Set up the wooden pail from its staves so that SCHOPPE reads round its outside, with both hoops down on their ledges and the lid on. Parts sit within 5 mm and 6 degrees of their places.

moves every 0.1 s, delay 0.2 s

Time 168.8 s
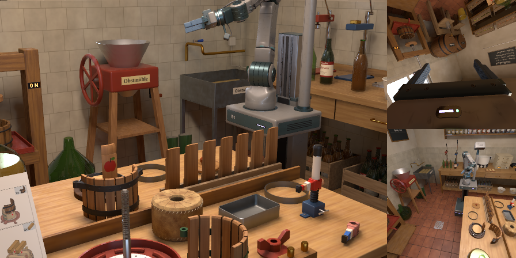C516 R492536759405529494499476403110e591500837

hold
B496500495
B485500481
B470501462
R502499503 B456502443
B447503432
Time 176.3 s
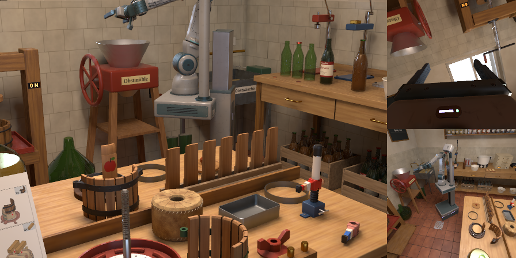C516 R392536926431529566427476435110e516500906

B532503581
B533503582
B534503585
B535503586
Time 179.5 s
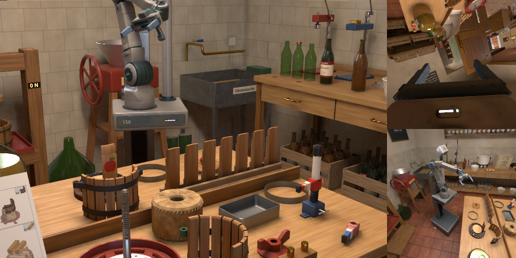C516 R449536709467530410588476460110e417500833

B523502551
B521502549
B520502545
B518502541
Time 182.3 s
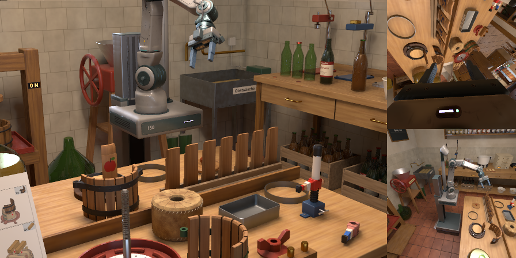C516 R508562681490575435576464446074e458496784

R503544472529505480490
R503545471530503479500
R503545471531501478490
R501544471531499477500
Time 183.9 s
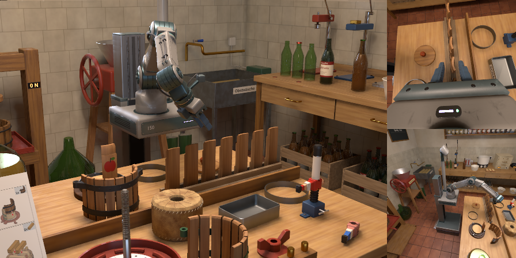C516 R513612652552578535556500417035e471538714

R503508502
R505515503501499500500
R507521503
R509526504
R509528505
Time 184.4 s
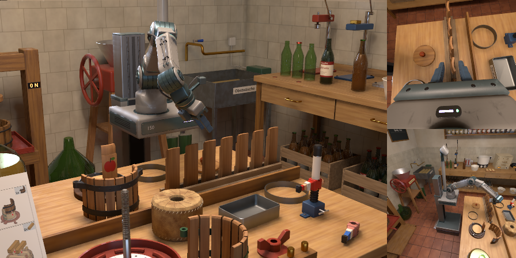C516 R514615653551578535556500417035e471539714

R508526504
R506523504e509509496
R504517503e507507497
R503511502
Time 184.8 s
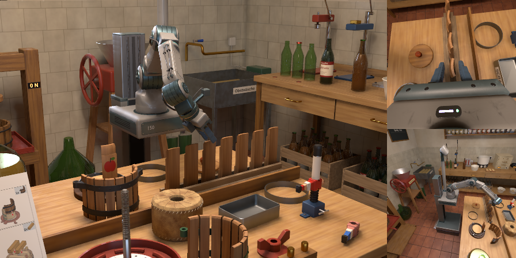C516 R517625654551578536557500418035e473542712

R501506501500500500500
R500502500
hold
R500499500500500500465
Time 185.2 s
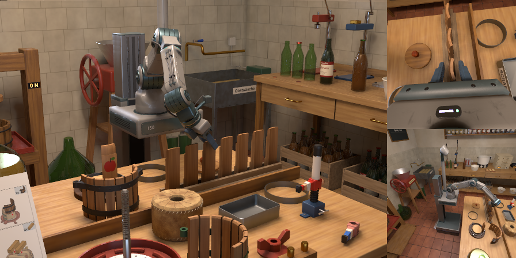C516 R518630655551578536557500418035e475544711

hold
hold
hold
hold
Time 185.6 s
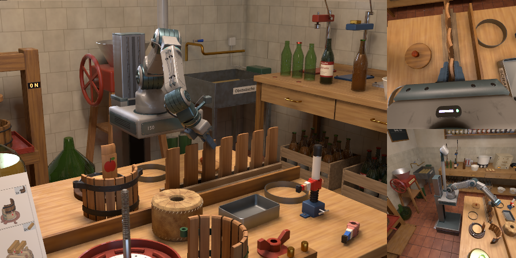C516 R518630655551578536557501418014e475545711

hold
R500495500
R500490500
R499481501500501500500
R498474501500503500500
R494467503500508500500
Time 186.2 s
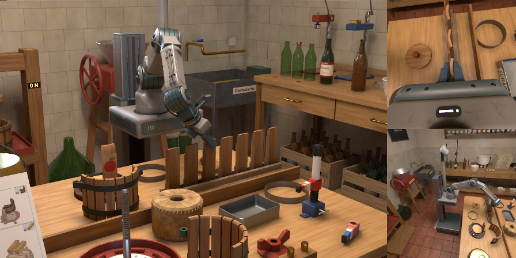C516 R519629655551578536557501418012e475544712

R490465505500515500500
R484465509500524500500
R479468511500530500500
R474471513500535500500
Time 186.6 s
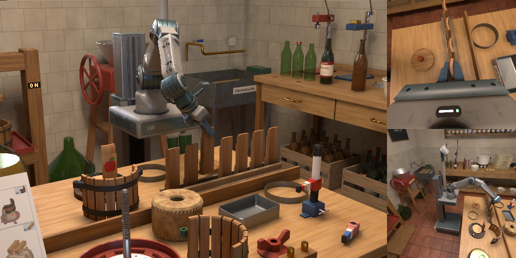C516 R517617656555578530548501412012e472534717

R472472513500538500500e489454553
R471472513500539500500
R470473513500539501500
R468474513500539501500
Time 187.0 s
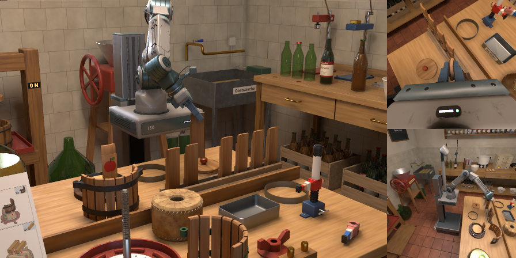C516 R508607660562578507510500400012e467515735

R466474513500539501500
R466473514500539500500
R465475512500539500500
R462484507500537500500
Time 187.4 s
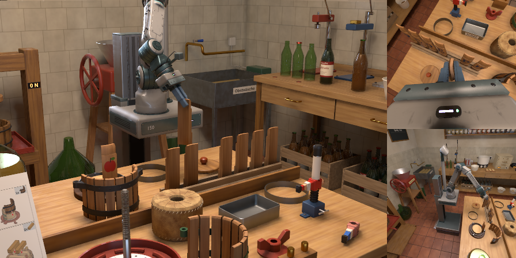C516 R494595666554578469451500413012e462502758

R459494499500535501500
R456510489500533501500
R453522480500531500500
R450533473500529500500
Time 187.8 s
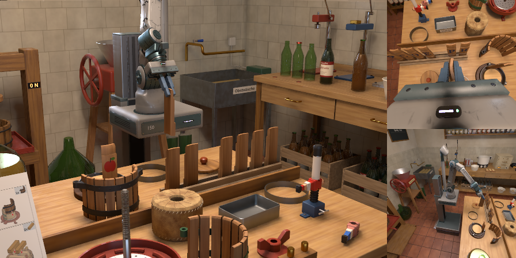C516 R481588669535578449417500444012e456497776

R448538469500528500500
R450540468500526501500
R453539469500524501500
R460535471500519500500
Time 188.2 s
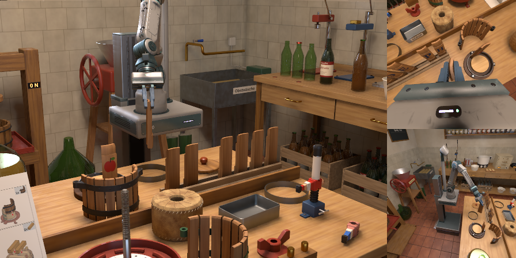C516 R462597661510578439402499482012e460500765

R468529474500514500500
R478521479500508500500
R487515483
R493510489
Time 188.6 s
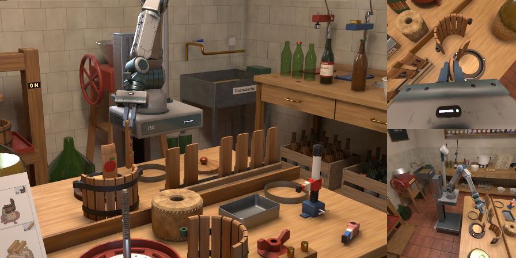C516 R445612649491579439401499513012e462507747

R495506493
R498502496
hold
hold
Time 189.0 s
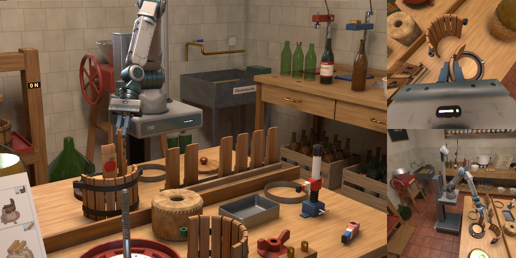C516 R439618643488579439402499518012e459511740

hold
hold
R500503499500498500500
R499505498500495500500
R497504497500494500500
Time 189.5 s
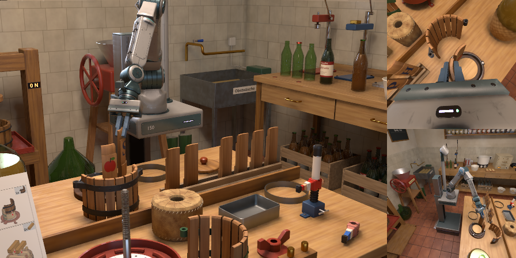C516 R439618642488579439402499517012e459511740

R497503497500493499500
R499504497500493500500
R498504497499495500500
R497502496499500500500
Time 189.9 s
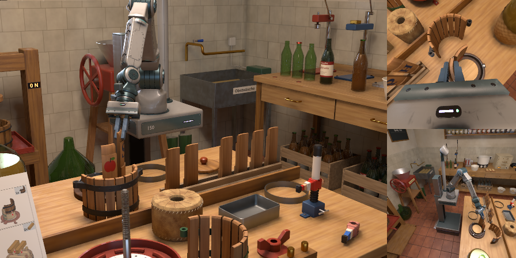C516 R439620641493579439401499510012e450511739

R497501495500506499500
R497501494500510499500
R499502496
R498504499500504500500
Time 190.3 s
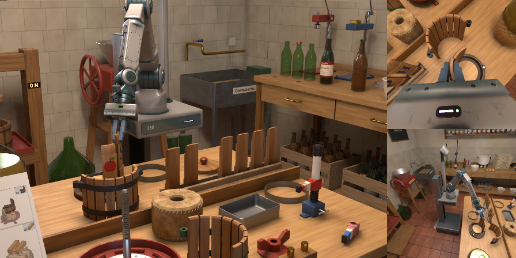C516 R437621639493578438401500511012e447513737

R498505501500501500500
R500506500
R500506500
R500505500500501500500
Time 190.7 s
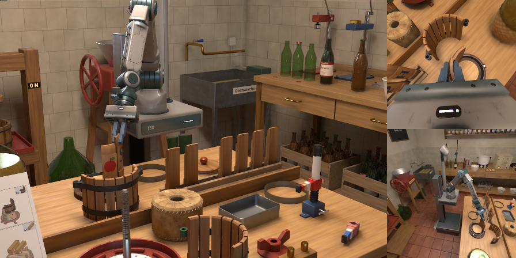C516 R437623638490578439401500516012e451514735

R500505500
R500506500
R499506500500501500500
R499506499
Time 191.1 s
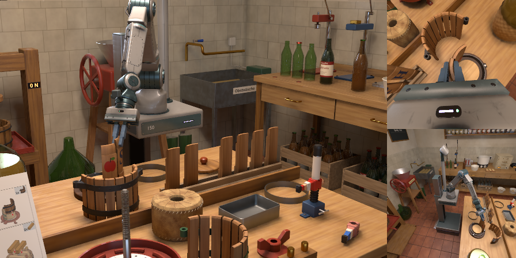C516 R437625638489578439401499517012e450515734

R500506499500501499500
R500504500
hold
hold
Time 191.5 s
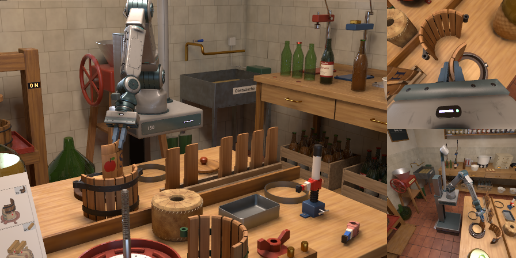C516 R437628638489578439402500518012e447516733

hold
hold
R500500500500500500518
Re497500500
hold
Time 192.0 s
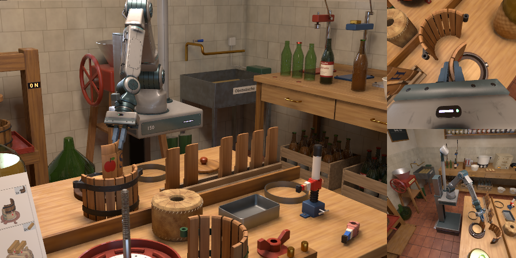C516 R437628638489578439402500518012e447516732

hold
hold
hold
R500495500
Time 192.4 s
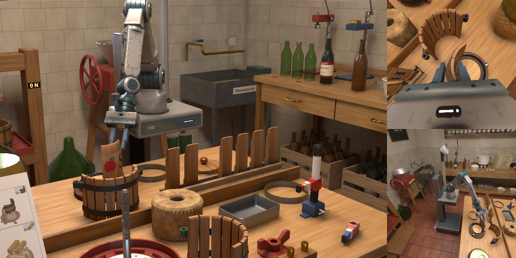C516 R437628638489578439402500518030e446516732

R501489500
R506481501500497501500
R513476503500494501500
R526474507500487500500
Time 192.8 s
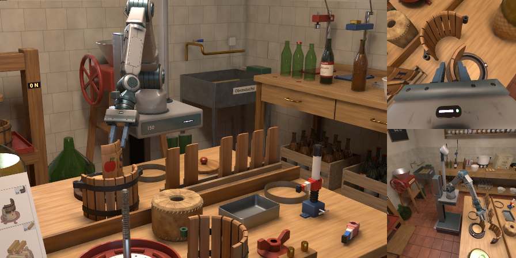C516 R437625638489578439402500518030e448515733

R541475510500480500500
R555480513501472500500e490487521
R566485516501467500500e490491516
R572490519501464500500
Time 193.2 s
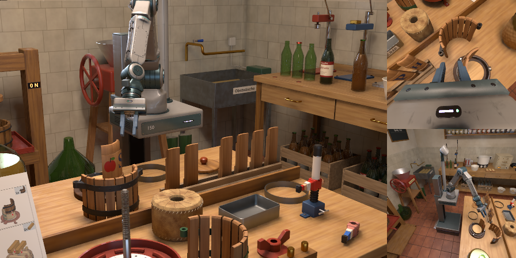C516 R446617640499578438400500502030e452510741

R573491520500463500503
R573493521500462500500
R573496523500461499500
R572500525500461499500
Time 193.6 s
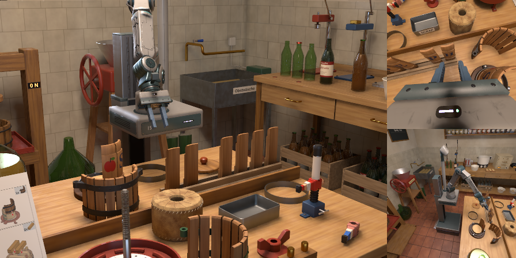C516 R477611649530579446413499450033e449507746

R571501527500461499500
R571502528500461499500
R571502528500461499500e516514478
R569503528500461500500
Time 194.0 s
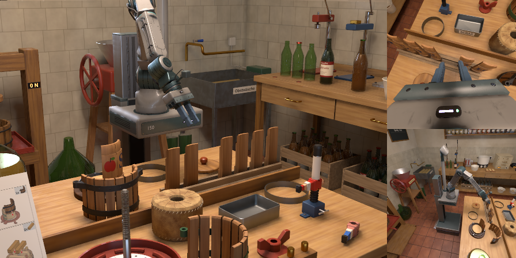C516 R502611657551579466445500416033e449509742

R568503529500461500500
R566503530500461500500
R564503529501462500500
R560505528500465500500
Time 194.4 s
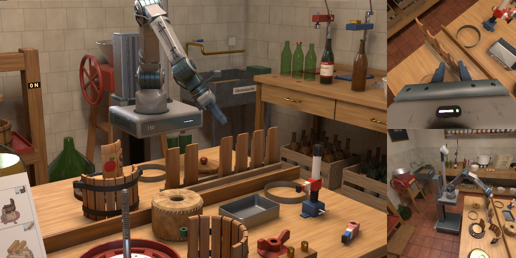C516 R533612670562578502503500400033e456516733

R553508525500469500503
R541510521500477500500
R530511515500485500500
R518509510500493499500
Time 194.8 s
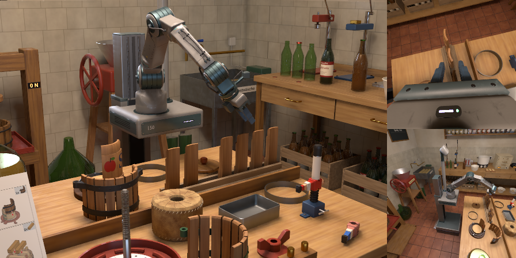C516 R556614681554579530548500412036e469527723

R509507506
R503504502
R501501501500500500500
R500500500
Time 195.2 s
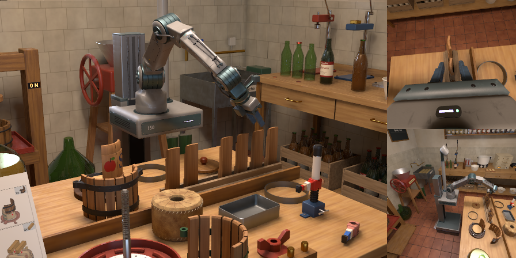C516 R562618685551578535556500417036e475532720

hold
hold
hold
R501503501
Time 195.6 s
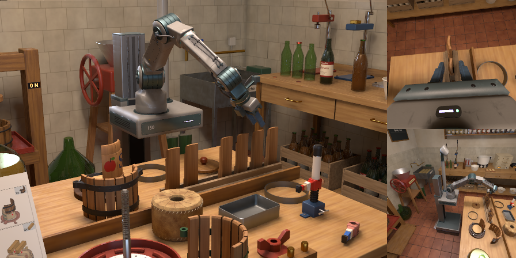C516 R563618685551578535556500417036e476533720

R501507503
R502514505501499500500
R503520506
R505523505
R505522505501500501500
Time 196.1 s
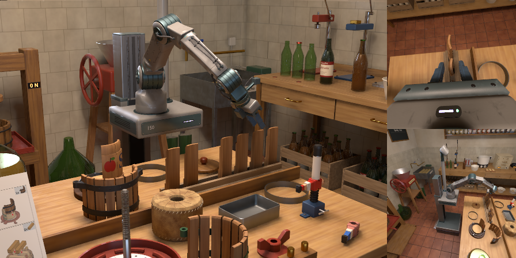C516 R563621686551578535557500418036e476534719

R504517503
R502511502
R501505501
hold
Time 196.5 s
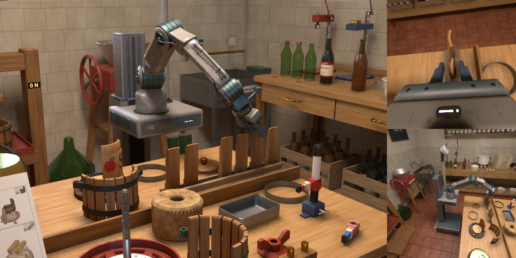C516 R564628688550578537557502418036e478538716

hold
R500500500500500500464
hold
hold
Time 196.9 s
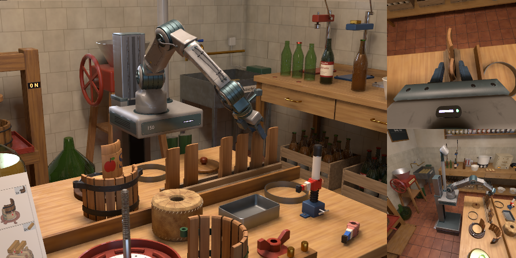C516 R565631688550578537557502418036e478539716

hold
hold
hold
R500495500
R500489500
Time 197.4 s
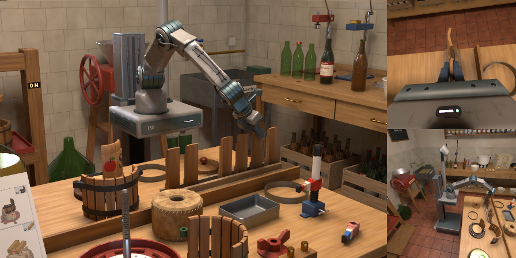C516 R565631688550578537557502418012e478539716

R498479500500501500500
R493474500500503500500
R482473500500509499500
R469478500499516499500
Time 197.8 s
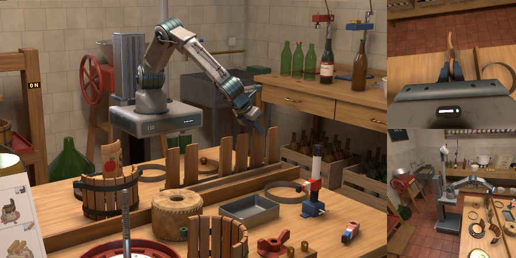C516 R565627688550578537557502418012e478536717

R453486498499524500500e465460529
R440493497500530500500e461460533
R432499494500531500500
R428499491500530500500
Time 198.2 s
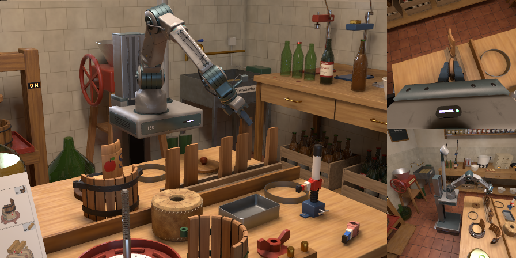C516 R554618688557578525539500408012e468524725

R427499486500527501500
R427497484500525501500
R427496482500523501500
R427496481500523500500
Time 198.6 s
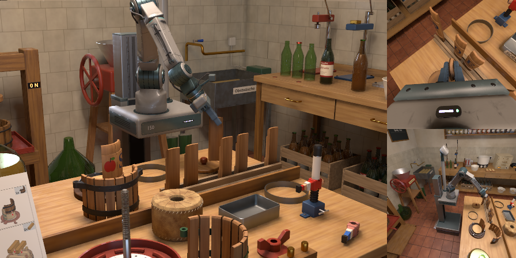C516 R522617683562578496494500400012e452512738

R427496481500523500500
R427496481500522500500
R426496480499522501500
R426497480500521501500
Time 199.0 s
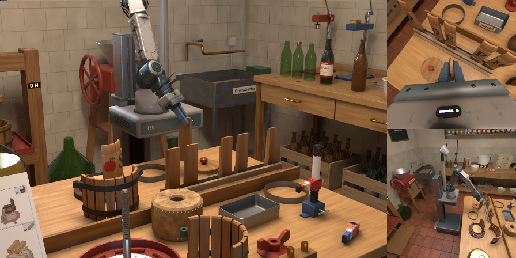C516 R497616677559578479466500406012e441507747

R426496480500521501500
R427496481500520500500
R429497481499520500500
R433499480499519501500
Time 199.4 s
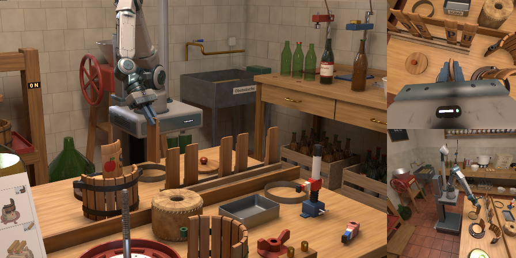C516 R464614668548579461437500422012e435505752

R446502479500516501500
R462505479500512501500
R480509480500507500500
R493510482
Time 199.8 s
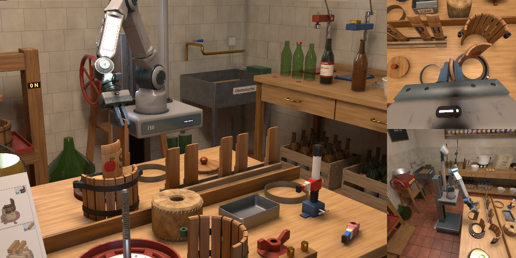C516 R439614660537579451421499439012e430507752

R501509486500501500500
R503506491
R502502496
hold
